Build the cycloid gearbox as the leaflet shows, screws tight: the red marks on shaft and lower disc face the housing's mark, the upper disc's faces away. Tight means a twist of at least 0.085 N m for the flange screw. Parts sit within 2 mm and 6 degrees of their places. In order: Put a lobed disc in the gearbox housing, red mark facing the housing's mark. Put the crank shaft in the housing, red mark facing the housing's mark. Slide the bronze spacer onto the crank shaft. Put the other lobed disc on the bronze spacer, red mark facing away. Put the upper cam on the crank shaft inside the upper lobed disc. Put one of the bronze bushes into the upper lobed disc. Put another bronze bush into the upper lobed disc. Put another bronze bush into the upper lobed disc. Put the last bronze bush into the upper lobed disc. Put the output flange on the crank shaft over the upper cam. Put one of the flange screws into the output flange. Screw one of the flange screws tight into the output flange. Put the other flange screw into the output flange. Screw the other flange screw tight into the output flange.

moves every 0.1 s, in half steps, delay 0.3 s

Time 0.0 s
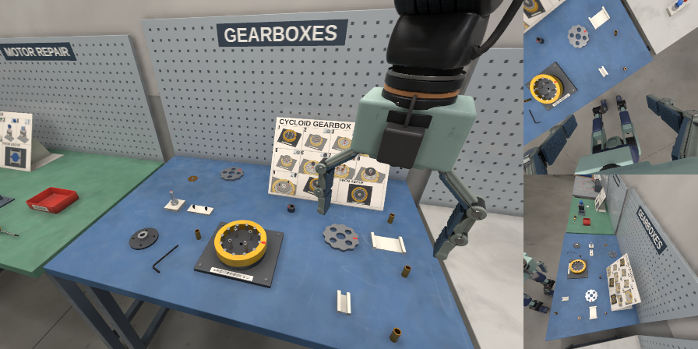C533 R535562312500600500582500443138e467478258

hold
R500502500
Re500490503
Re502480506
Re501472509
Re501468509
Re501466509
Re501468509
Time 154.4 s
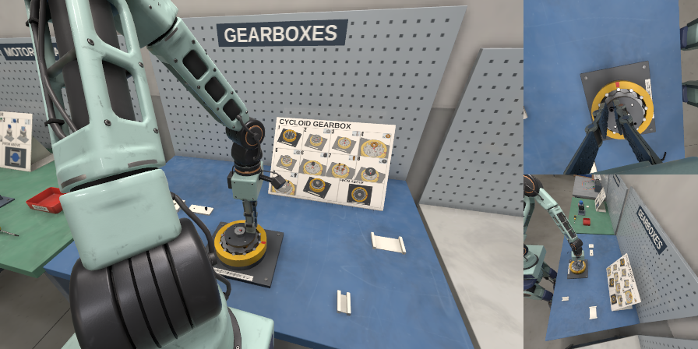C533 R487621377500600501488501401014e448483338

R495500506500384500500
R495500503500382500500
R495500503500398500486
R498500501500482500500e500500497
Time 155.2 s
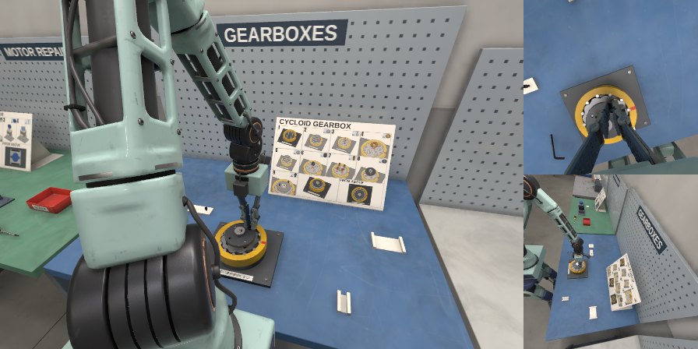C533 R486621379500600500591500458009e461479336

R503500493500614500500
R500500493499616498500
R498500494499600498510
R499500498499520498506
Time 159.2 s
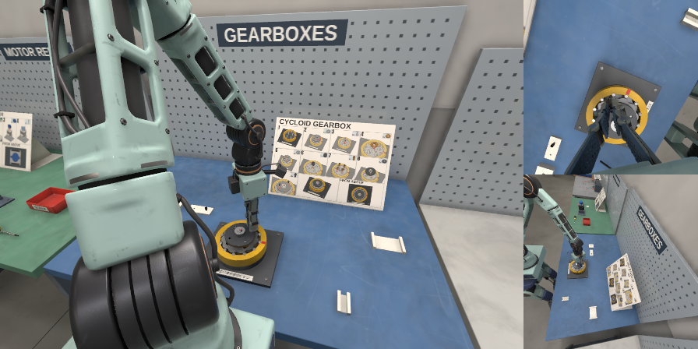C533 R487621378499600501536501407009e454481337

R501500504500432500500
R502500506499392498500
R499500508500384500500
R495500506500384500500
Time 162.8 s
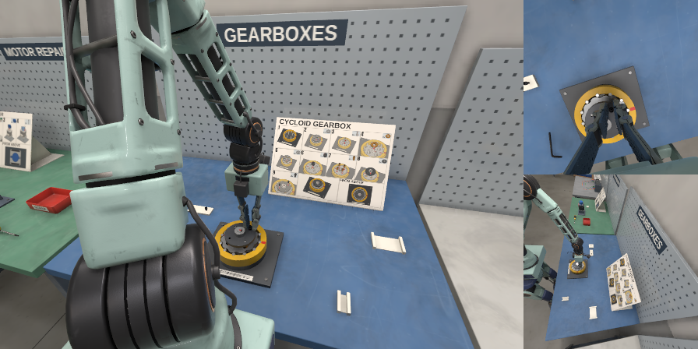C533 R486621379500600500591500458011e461479336

R503500493500616500500
R500500493499614498500e453516506
R500500493499600498510
R499500498499520498506
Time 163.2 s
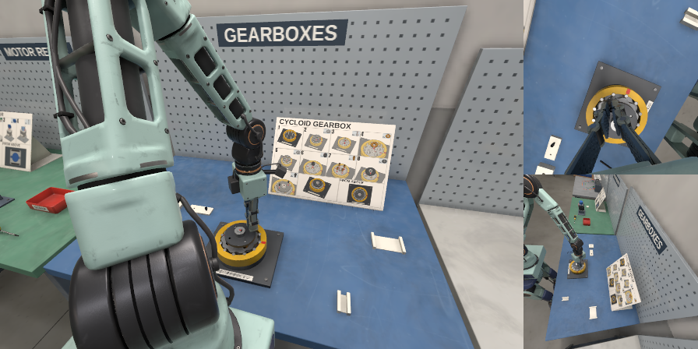C533 R487621378499600501526501403008e454481337

R501500504500430500500
R503500508500390500500
R500500507500384500500e534490496
R495500506500384500500
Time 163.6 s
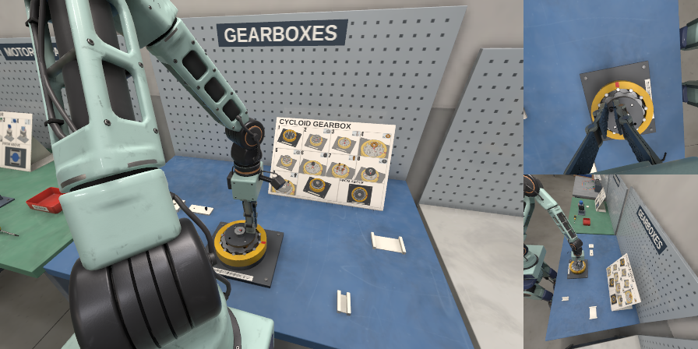C533 R487621377500600501489501401014e448483338

R495500506500384500500
R496498505500384500500
R495498503500402500486
R498500501500482500500
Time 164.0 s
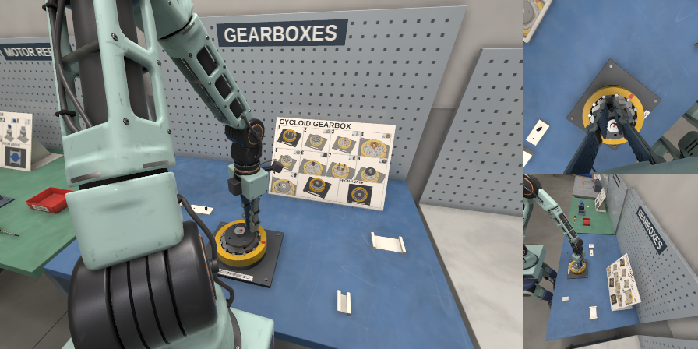C533 R487621379500600501568501427014e455480337

R503500498500568500500
R507500495500610500500
R505500494500616500500e459512507
R503500493500616500500
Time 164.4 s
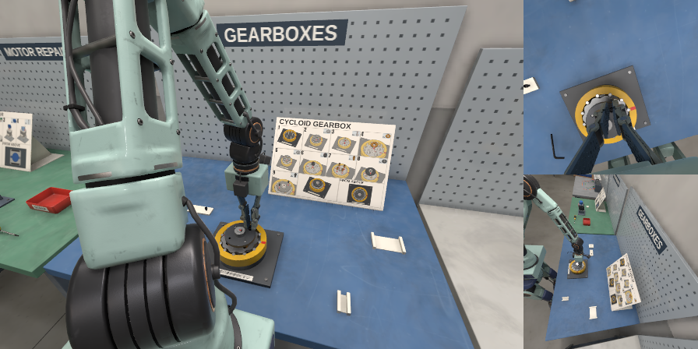C533 R486621379500600500591500458010e461479336

R503500493499612498500
R498500501500466500500
hold
hold
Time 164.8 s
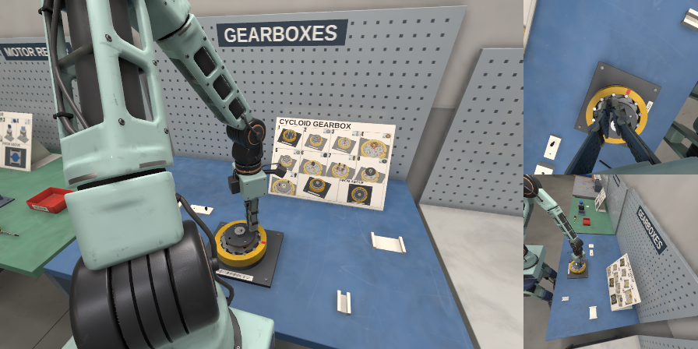C533 R487621378499600501528501404008e454481337

hold
hold
R495500496500458500510
R489500495499424498506
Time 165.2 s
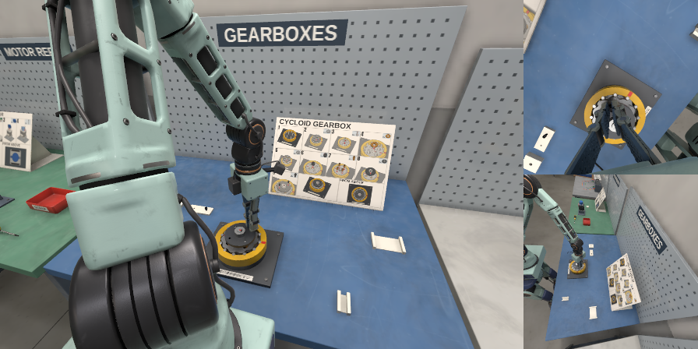C533 R487621378499600501550501413008e455480337

R490500493499442498500
hold
hold
hold
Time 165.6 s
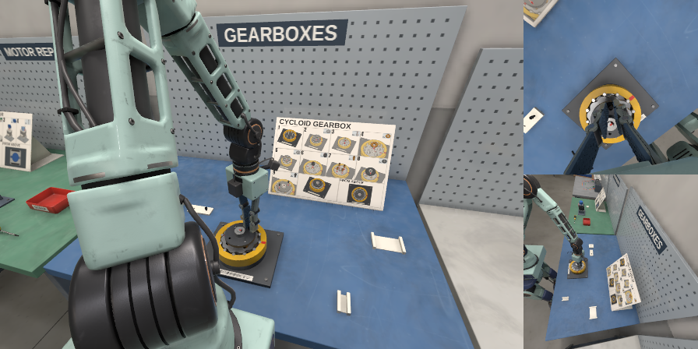C533 R486621378500600500576500435014e457479336

hold
hold
R500500500500500500486
hold
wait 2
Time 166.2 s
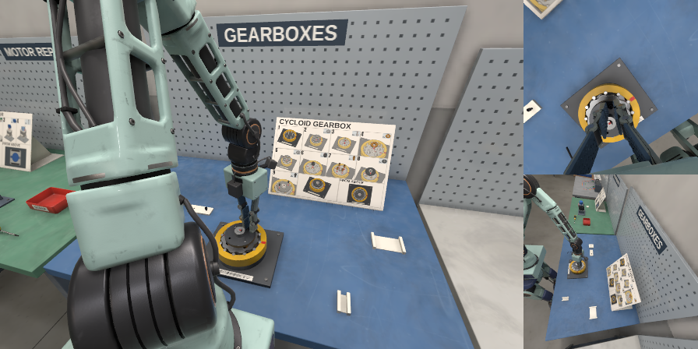C533 R486621377500600500578500438014e458479335

hold
hold
R500500500500508500500
R500500500500520500500
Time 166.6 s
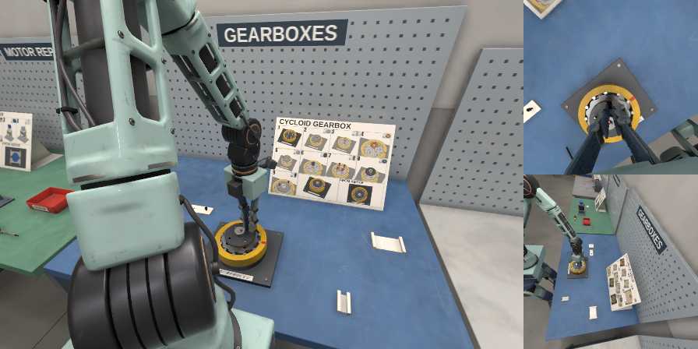C533 R486621377500600500578500438008e458479335

R500500500500530500500
R500500500500534500500
R500500500500536500500e482506503
R500500500500536500500
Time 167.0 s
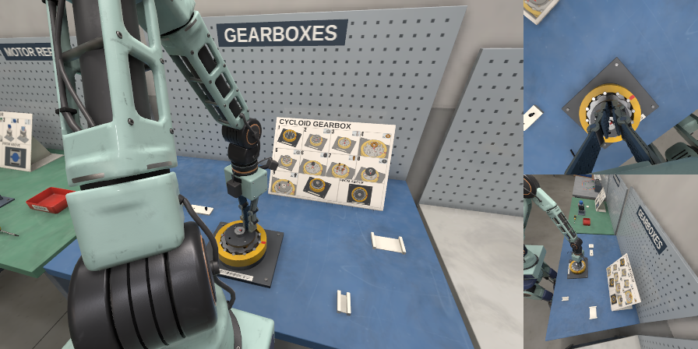C533 R486621377500600500571500430008e457479336

R500500500500534500500
R500500500500534500500
R500500500500500500500
hold
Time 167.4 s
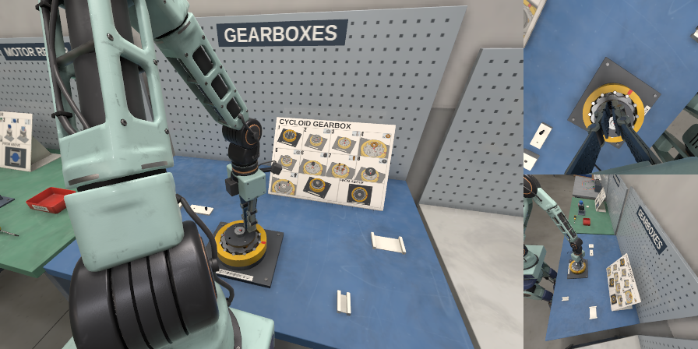C533 R486621377500600500551500414008e454480336

hold
hold
hold
R500500500500500500500
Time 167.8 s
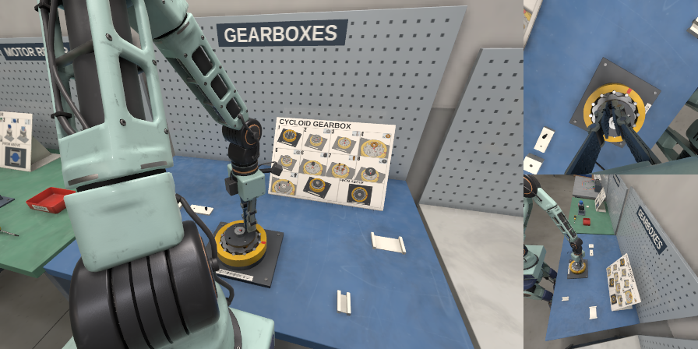C533 R486621377500600500548500412008e454480336

R500500500500506500500
R500500500500512500500
R500500500500510500500
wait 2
R500500500500500500510
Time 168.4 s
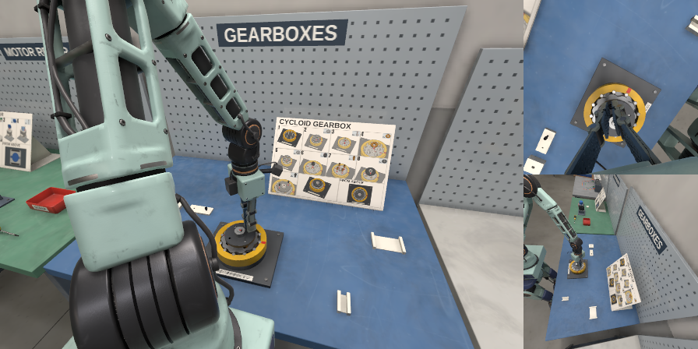C533 R486621377500600500546500411008e453480336

R500500500500500500509
hold
hold
R500492500
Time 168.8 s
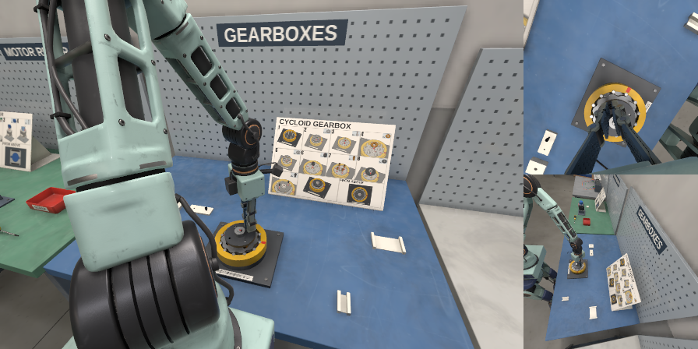C533 R486621377500600500543500410011e453480336

R500476500
R491464509
R478458521
R456466538500492500507
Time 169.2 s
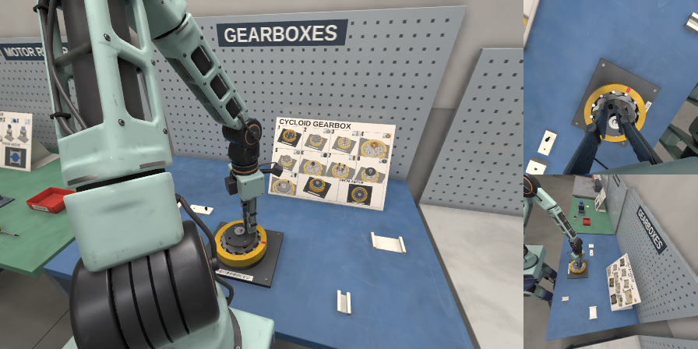C533 R486621377500600500543500410017e453480336

R437482557500476500500
R423494572500466500500
R416500579500466500500
R412500580500468500500e458534530
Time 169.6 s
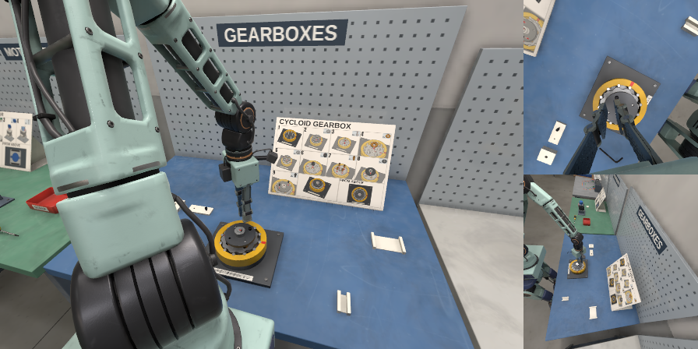C533 R481612382500600501545501411019e450478331

R412502580500470500500e459536532
R415504577501468502500e467538533
R418508575501466502500
R431522561501472502500
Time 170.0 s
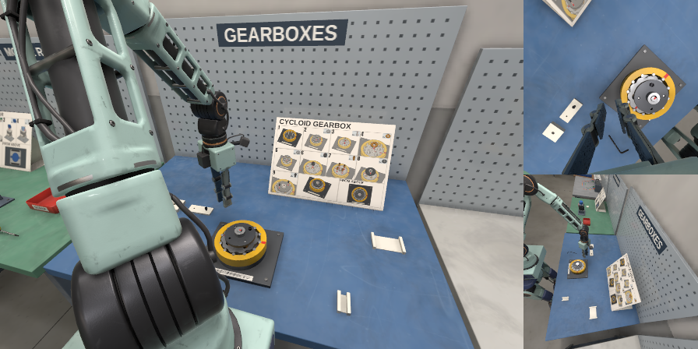C533 R463611398500600500565500424024e442483336

R448542547501484502500
R469556529
R488560514504500502500
R500552503
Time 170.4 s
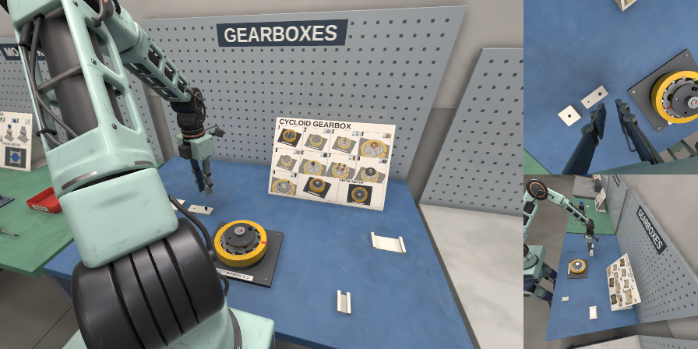C533 R446614414501600499581499442024e435492344

R502540499
R502526499
R502516499500500500500
R501510502
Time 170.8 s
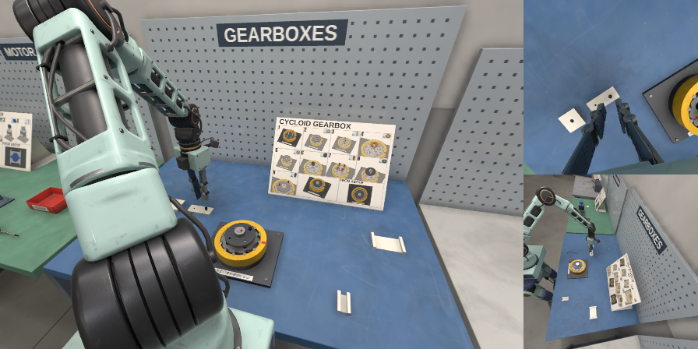C533 R442626418500600500583500444024e433500350

R500508500
R500504500
hold
R500500500
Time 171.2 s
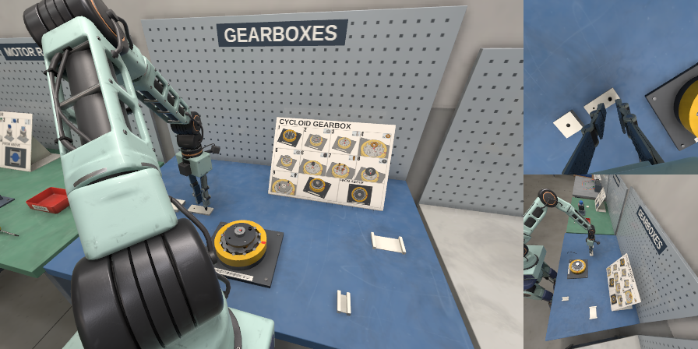C533 R442630418500600500583500444024e433503352

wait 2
R500512500
R500522500
R500526500
R501522502
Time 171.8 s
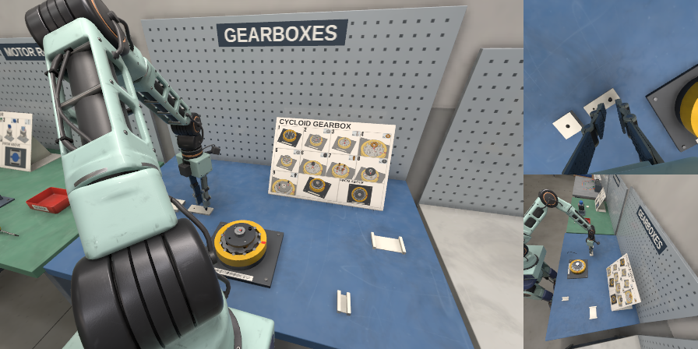C533 R442631418500600500583500444024e433503352

R500518500
R500514500
hold
hold
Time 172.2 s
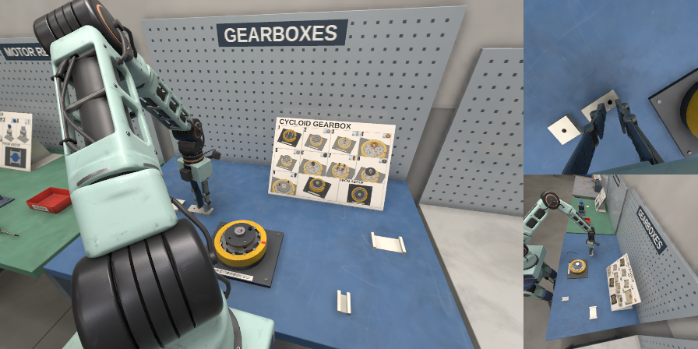C533 R442636418500600500583500444024e433506354

hold
R500500500500500500476
hold
hold
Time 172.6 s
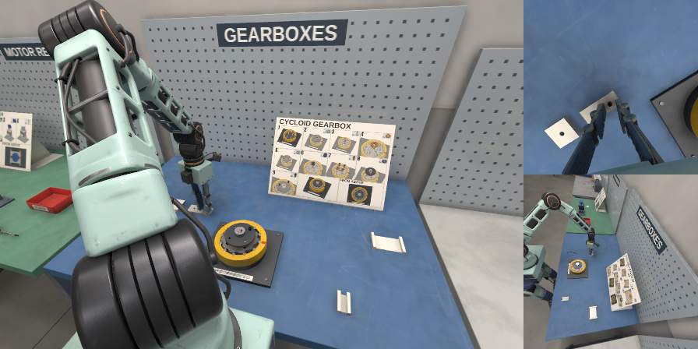C533 R442637418500600500583500444024e433507355

hold
hold
hold
hold
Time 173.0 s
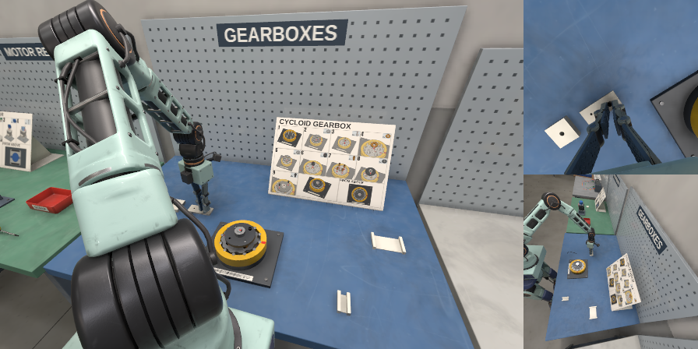C533 R442637418500600500583500444009e433507355

hold
R500486500
R500472500
R500458500
R500448500
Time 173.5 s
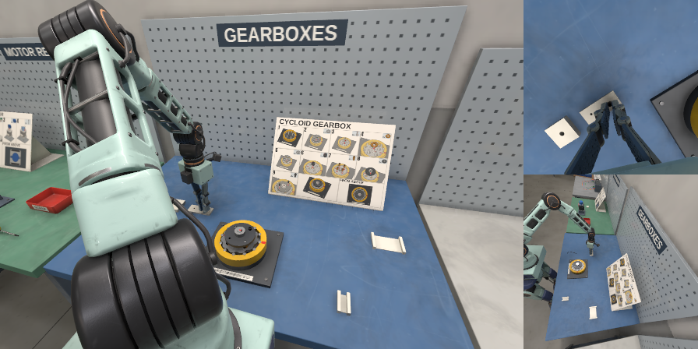C533 R442637418500600500583500444009e433507355

R500426500e498464467
R504408492e502452457
R518408467500494500500
R536424440499486498500
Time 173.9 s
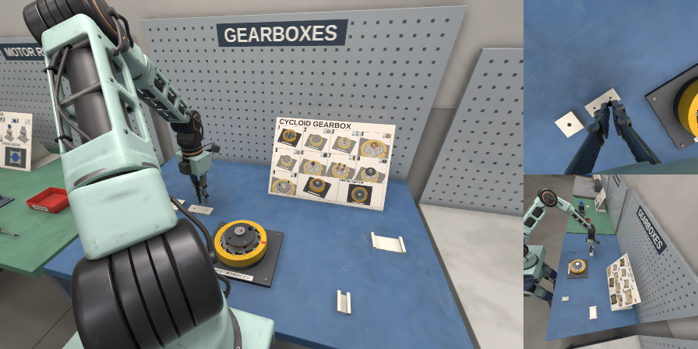C533 R442629418500600501583501444009e434502352

R550458418497480500500
R558484405497476500500
R562498397497474500500
R561500396499476498500
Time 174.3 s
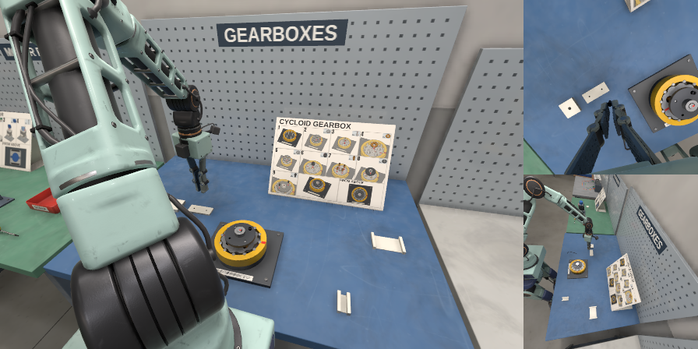C533 R447609409500600502586501449009e437488340

R557500401499476498500
R556500406497476500500
R546502423497478500500
R536508440499482498500
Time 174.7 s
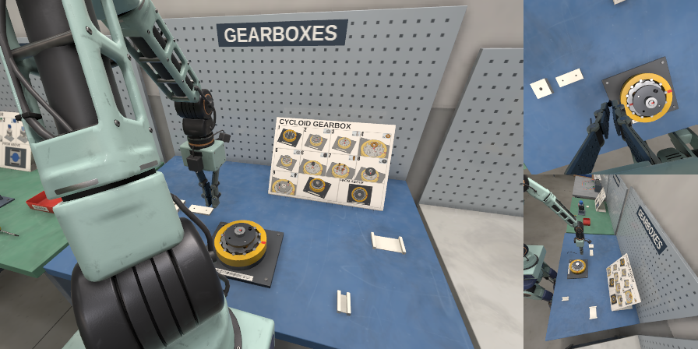C533 R460608387500600502594501466009e448477328

R526516454499490498500
R520522466
R512526482
R505528494
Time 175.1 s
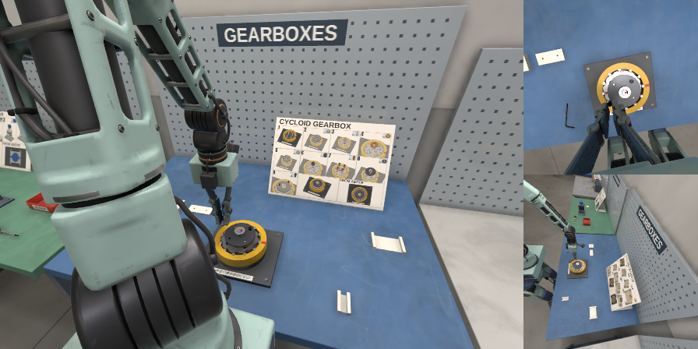C533 R469610371499600501598501481009e456471318

R500522500
R500514500
R500508500
R500506500
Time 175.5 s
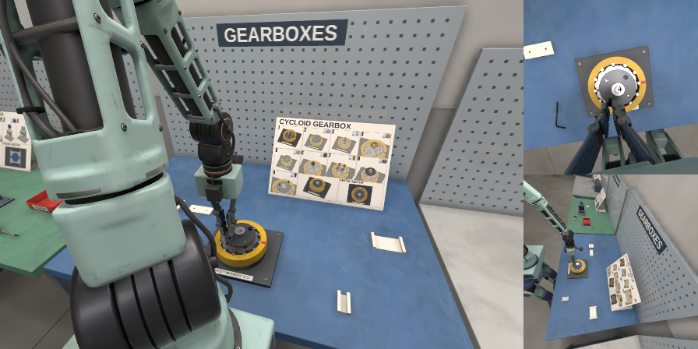C533 R471615368500600500598500481009e457472321

hold
hold
hold
R500502500
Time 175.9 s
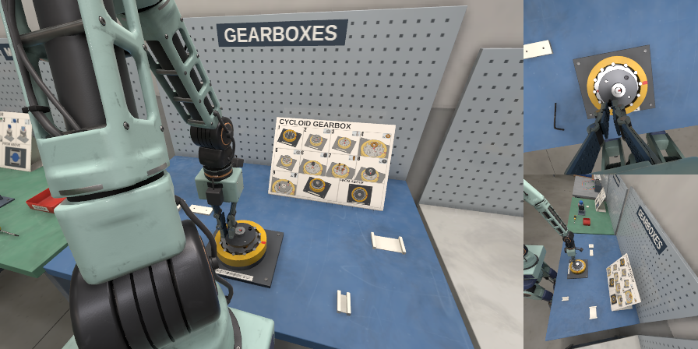C533 R471617368500600501598500481009e457473323

R498506501
R498508501
R500510500
R500510500
R500510500e490506510
R500508500e491506509
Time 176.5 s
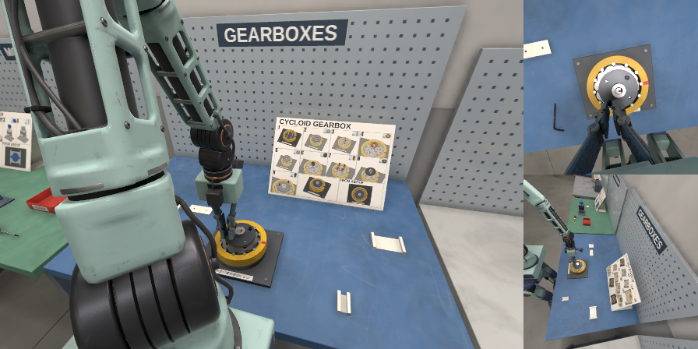C533 R471618368500600501598500481009e456473324

R499508498
R502508499
hold
R500500500
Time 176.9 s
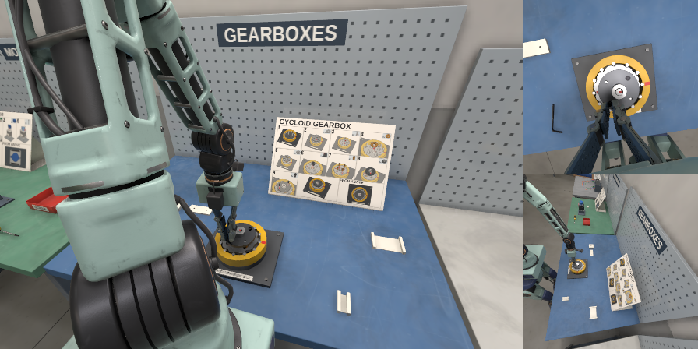C533 R471620368500600501598501481009e455474326

hold
hold
hold
hold
hold
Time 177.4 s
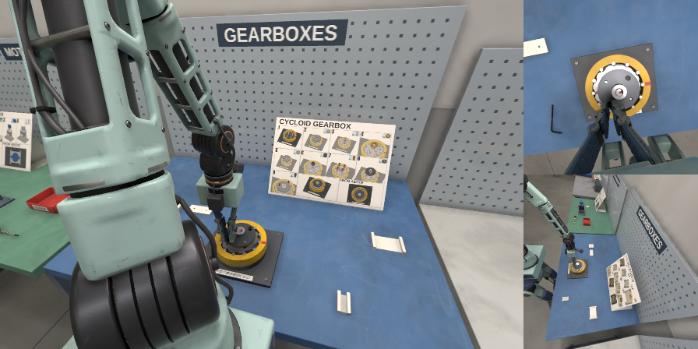C533 R471621368500600501598501481009e455475327

R497500502500548500500
R495502503500596500500
R493502505499616498500
R495502506500616500500
R496502508500614500500
R497502507500614500500e452518505
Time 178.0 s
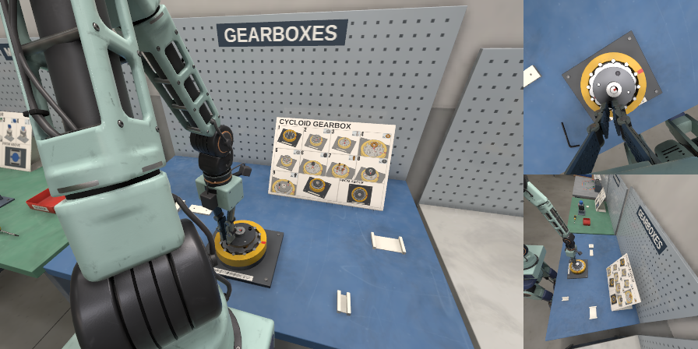C533 R470621368500600501579501439009e452475327

R499502508502616499500
R500502507502602499510
R500500503500518500505
R499498496500432500500
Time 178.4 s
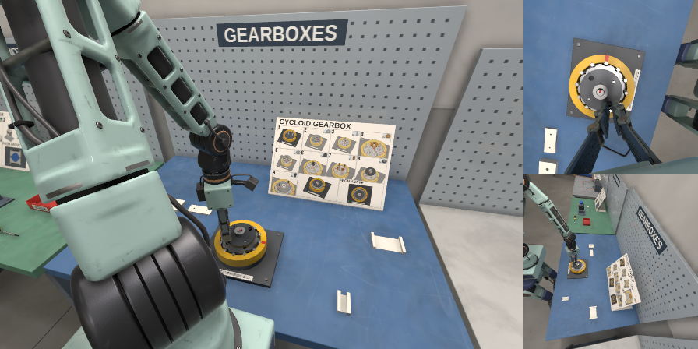C533 R469621369500600500517500401009e443478328

R501498492501390502500
R504500492501382502500
R504500495500384500500e537486496
R504500495500384500500
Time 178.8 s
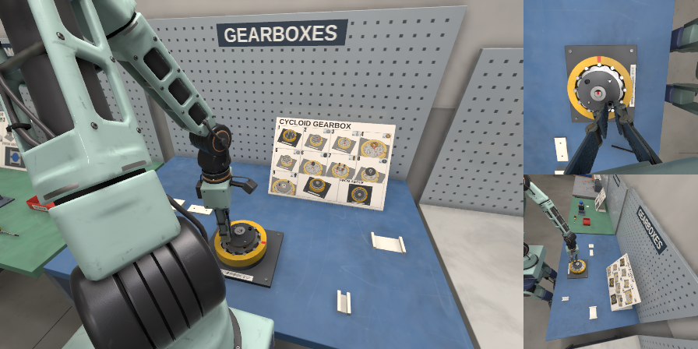C533 R469621369500600500510500400014e441479328

R504500495500384500500
R508500497500398500486
R502498499500480500500
R496500501500568500500
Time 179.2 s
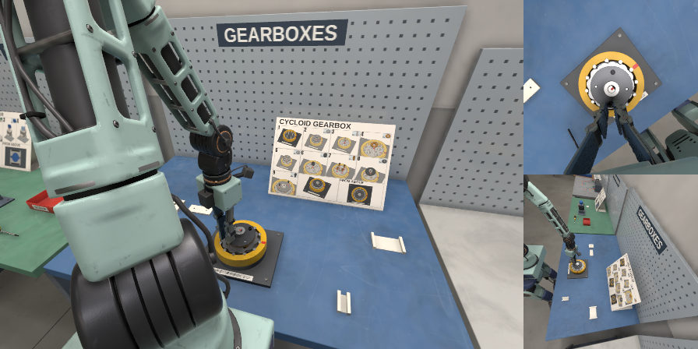C533 R470621368500600500582500443014e450476327

R493500505500610500500e457510501
R493500505500618500500
R495500506500616500500
R497500507500616500500
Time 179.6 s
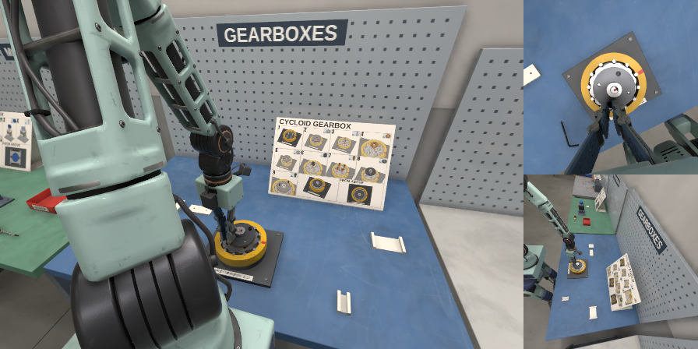C533 R470621368500600501580500440009e453475327

R499500508500616500500
R500500507502602499510
R498500501502520499506e487504499
R499500496500432500500
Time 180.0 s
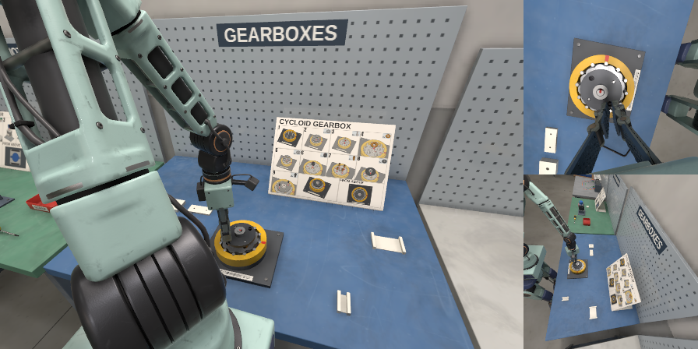C533 R469621369499600500506500400008e443478328

R500500493500390500500
R501500492500382500500
R503500493500382500500
R505500497500382500500
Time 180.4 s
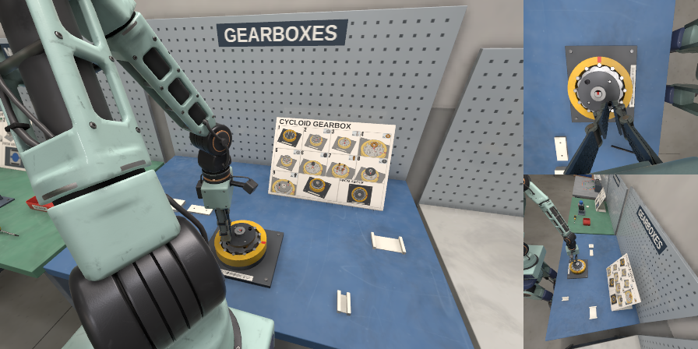C533 R469621369500600500509500400013e441479328

R507500495500384500500e538492498
R506500498500400500486e530494498
R500500500500480500500
R497500502500568500500
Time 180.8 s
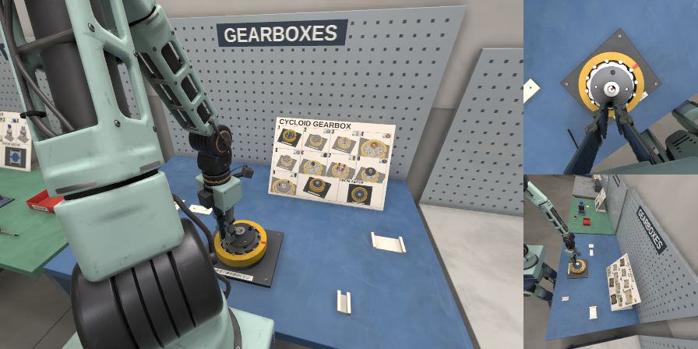C533 R470621368500600501582500443014e451476327

R492500503498608501500
R493500505500616500500
R497500507500616500500e452514502
R497500507500616500500
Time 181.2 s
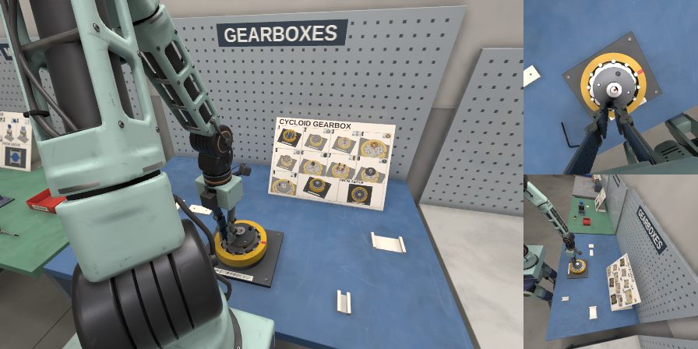C533 R470621368500600500580500440014e452475327

R499500508502616499500
R500500507502600499505
R500498503500518500500
R499498496500432500500
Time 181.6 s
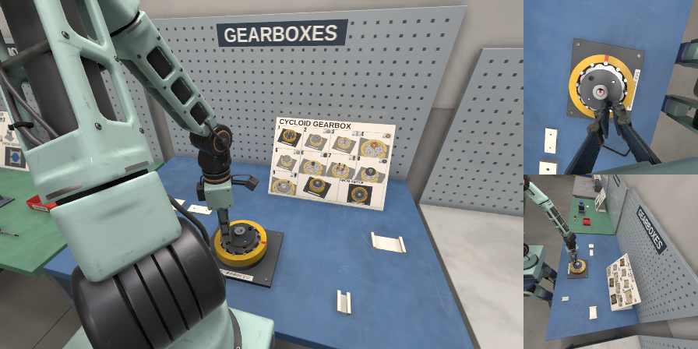C533 R469621369500600500505500400009e443479328

R501500492500390500500e540482494
R503500490500384500500
R503500493500384500500
R504500495501384502500
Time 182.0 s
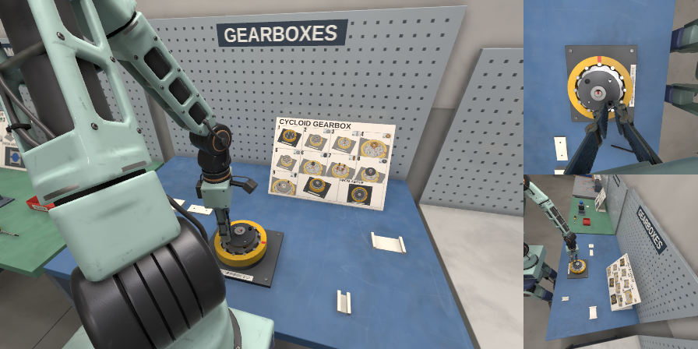C533 R469621369500600500510500400014e441479328

R507500495501382502500
R508500497500392500500e530492501
R504500499500432500500
hold
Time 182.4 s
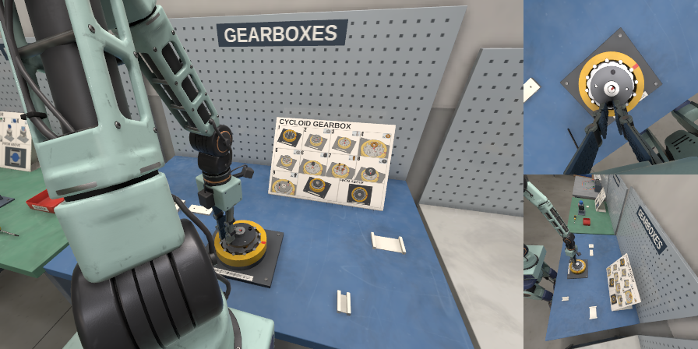C533 R470621368500600501583501444014e451476327

R500500500
hold
R500500500500508500486
R497500502499548498500
